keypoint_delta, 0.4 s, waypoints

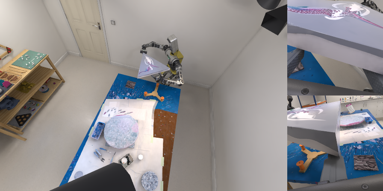R 96 1371 1674, -6 15 -99, -100 -8 4, 0. L 266 1374 1297, -57 24 79, 82 5 57, 110. Base. Camera 2489, 6 83 55, 100 -7 0

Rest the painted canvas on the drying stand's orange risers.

R500514500505503501496502501 L500516500500500501500498501 B500500500
